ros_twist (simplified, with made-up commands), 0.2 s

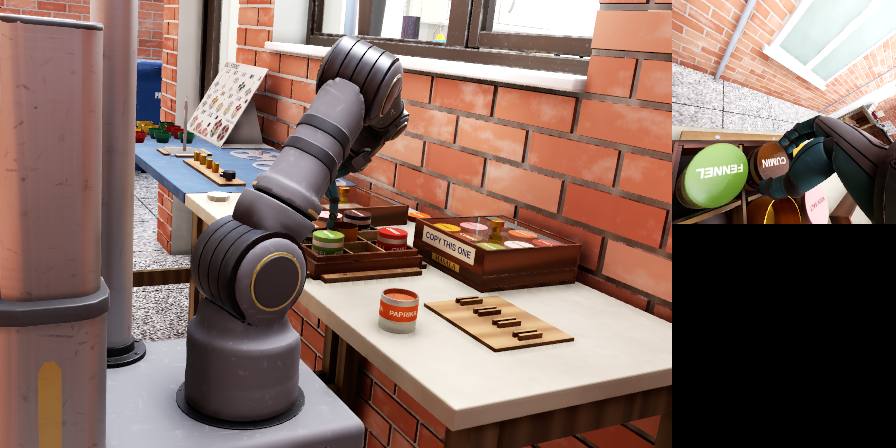R 316 363 872, 1 0 -100, -69 72 0, 49, tips 12 8 105, 18 71 106, 4 69 105. Base. Camera -225 -713 1175, 46 85 -25, 88 -46 9

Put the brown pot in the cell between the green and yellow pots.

twist: {linear: {x: -0.003, y: -0.002, z: 0.068}, angular: {x: 0.00, y: 0.00, z: 0.00}}
gripper: {position: 0.064}
thumb: {thumb_x: 0.000, thumb_y: -0.034, thumb_z: 0.000}
index: {index_x: 0.000, index_y: 0.039, index_z: 0.000}
middle: {middle_x: 0.000, middle_y: 0.039, middle_z: 0.000}
cmd_vel: {linear: {x: 0.000, y: 0.000}, angular: {z: 0.00}}
